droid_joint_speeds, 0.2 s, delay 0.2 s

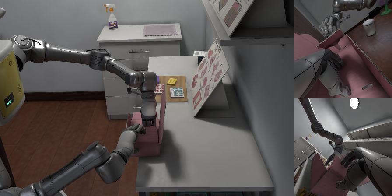R joints 24 35 -12 101 108 -49 -63, 651 -124 885, 35 72 -60, 14 60 79, 55, tips 13 15 134, 25 86 135, 7 86 136, -11 87 131. L joints 63 36 -59 86 90 -60 -31, 682 37 818, 0 -1 -100, -11 99 -1, 73, tips 11 -6 133, 24 -95 135, 6 -95 134, -11 -97 131. Torso joints 652. Base. Camera 786 -1175 1659, -7 87 -48, 100 5 -5

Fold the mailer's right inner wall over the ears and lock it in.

[0.26, 0.03, -0.25, -0.28, -0.08, -0.30, 0.09, 0.46, 0.000, 0.000, 0.000, 0.000, 0.000, 0.000, 0.000, 0.000, 0.000, 0.000, 0.000, 0.000, 0.00, 0.00, 0.00, 0.00, 0.00, 0.00, 0.00, 0.30, 0.000, 0.000, 0.000, 0.000, 0.000, 0.000, 0.000, 0.000, 0.000, 0.000, 0.000, 0.000, -0.001, 0.000, 0.000, 0.00]
